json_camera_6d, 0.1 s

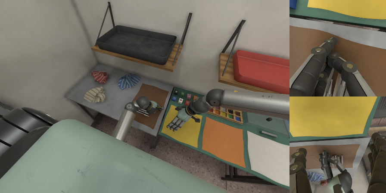R 197 142 695, -32 44 84, -39 75 -53, 126, tips 0 -75 145, 23 74 147, 0 74 147, -23 74 147. L 89 110 812, 43 32 84, -24 94 -24, 0, tips 0 -24 136, 23 -9 155, 0 -33 156, -23 -9 156. Base. Head 23 54. Camera 756, 0 -58 -81
{"right": {"position": [0.197, 0.142, 0.695], "rotation": [0.867, 0.494, 0.069, -0.387, 0.753, -0.533], "gripper": 0.126, "thumb": [0.000, -0.075, 0.145], "index": [0.023, 0.074, 0.147], "middle": [0.000, 0.074, 0.147], "ring": [-0.023, 0.074, 0.147]}, "left": {"position": [0.089, 0.110, 0.812], "rotation": [0.870, 0.100, -0.482, -0.241, 0.941, -0.238], "gripper": 0.000, "thumb": [0.000, -0.024, 0.136], "index": [0.023, -0.009, 0.155], "middle": [0.000, -0.033, 0.156], "ring": [-0.023, -0.009, 0.156]}, "base": [0.000, 0.000, 0.000], "head": [0.397, 0.950]}

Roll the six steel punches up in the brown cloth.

{"right": {"position": [0.197, 0.142, 0.695], "rotation": [0.867, 0.494, 0.069, -0.387, 0.753, -0.533], "gripper": 0.126, "thumb": [0.000, -0.075, 0.145], "index": [0.023, 0.074, 0.147], "middle": [0.000, 0.074, 0.147], "ring": [-0.023, 0.074, 0.147]}, "left": {"position": [0.082, 0.106, 0.814], "rotation": [0.871, 0.101, -0.481, -0.241, 0.941, -0.239], "gripper": 0.000, "thumb": [0.000, -0.030, 0.131], "index": [0.023, -0.009, 0.155], "middle": [0.000, -0.022, 0.156], "ring": [-0.023, -0.010, 0.156]}, "base": [0.000, 0.000, 0.000], "head": [0.395, 0.948]}
